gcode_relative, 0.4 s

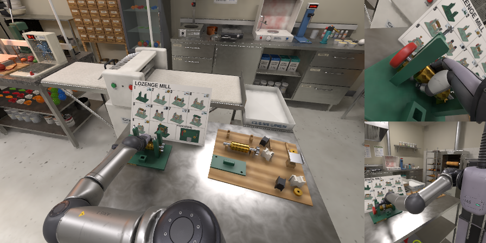R 366 -579 40, 7 -17 -98, -3 -98 17, 16, tips 13 24 103, 18 53 104, 4 51 104, -10 54 102. Base. Head -78 40. Camera 70 -88 663, 16 -75 -65, -98 -21 0

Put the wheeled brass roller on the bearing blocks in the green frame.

G91 G1 X0.0 Y0.0 Z0.0 A0.0 B0.0 C0.0 S22.4
M100 (thumb) -3.2 -30.9 11.5
M100 (index) 1.7 21.3 6.8
M100 (middle) -0.9 10.1 3.4
M100 (ring) -0.3 9.0 2.1
